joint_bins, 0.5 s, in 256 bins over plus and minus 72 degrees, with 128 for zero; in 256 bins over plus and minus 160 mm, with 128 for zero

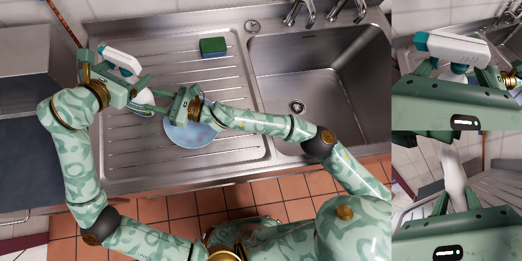R joints 115 -23 -86 50 -141 14 45, 632 364 988, 43 90 -7, 90 -43 -1, 42. L joints 113 65 -44 81 -107 92 -47, 668 400 1092, 73 -48 -49, -58 -81 -7, 88. Torso joints 97. Camera 317 295 1575, 32 -7 -94, -15 -99 2

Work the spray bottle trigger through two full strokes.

128 128 128 128 128 128 128 95 126 131 128 138 118 121 149 219 128
